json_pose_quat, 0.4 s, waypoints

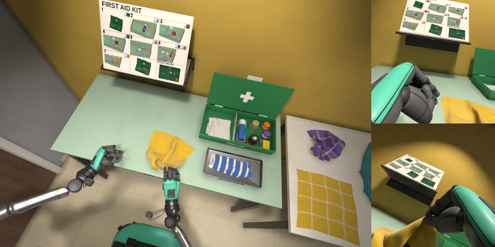R 492 -29 121, 86 34 -38, 39 6 92, 0, tips 16 41 125, 22 51 126, 3 48 126, -13 47 122, -28 49 109. L 504 196 173, 54 -65 -53, -83 -35 -43, 0, tips 21 -44 80, 17 -47 124, 6 -43 75, -10 -41 66, -23 -38 60. Base. Camera 272 -130 1019, 48 7 -87, 24 -97 5
{"right": {"position": [0.492, -0.029, 0.121], "rotation": [0.293, 0.496, 0.667, 0.473], "gripper": 0.000, "thumb": [0.016, 0.041, 0.125], "index": [0.022, 0.051, 0.126], "middle": [0.003, 0.048, 0.126], "ring": [-0.013, 0.047, 0.122], "little": [-0.028, 0.049, 0.109]}, "left": {"position": [0.504, 0.196, 0.173], "rotation": [0.084, 0.668, -0.564, 0.477], "gripper": 0.000, "thumb": [0.021, -0.044, 0.080], "index": [0.017, -0.047, 0.124], "middle": [0.006, -0.043, 0.075], "ring": [-0.010, -0.041, 0.066], "little": [-0.023, -0.038, 0.060]}, "base": [0.000, 0.000, 0.000]}

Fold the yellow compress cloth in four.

{"right": {"position": [0.511, -0.036, 0.163], "rotation": [0.258, 0.520, 0.681, 0.446], "thumb": [0.017, 0.062, 0.117], "index": [0.020, 0.040, 0.122], "middle": [0.004, 0.042, 0.123], "little": [-0.028, 0.050, 0.109]}, "left": {"thumb": [0.022, -0.044, 0.081], "index": [0.017, -0.048, 0.125], "middle": [0.006, -0.044, 0.075], "ring": [-0.010, -0.040, 0.067]}}
